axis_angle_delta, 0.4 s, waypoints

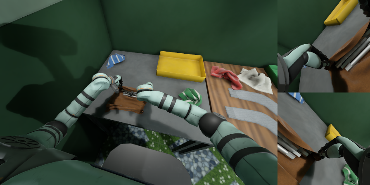R 514 70 841, 17 -2 -98, 98 -9 18, 0, tips 13 41 104, 19 45 106, 4 36 104. L 521 266 847, 17 -3 -99, -98 13 -17, 0, tips 13 -32 105, 18 -43 106, 3 -37 105. Base. Head 14 49. Camera 121 21 1381, 56 16 -81, 25 -97 -2

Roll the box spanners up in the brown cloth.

right position: -1.0 0.0 -0.4; rotation: -0.01 -0.85 0.53 2.7; thumb: 0.4 3.1 -1.9; index: -0.4 -2.5 -1.4; middle: 0.1 -0.9 -0.7
left position: -1.1 0.1 -0.5; rotation: -0.13 -0.99 0.09 2.7; thumb: 0.5 -3.5 -2.1; index: -0.3 2.4 -1.4; middle: 0.2 1.1 -0.7
base: 0.0 0.0 0.0
head: -0.1 0.0
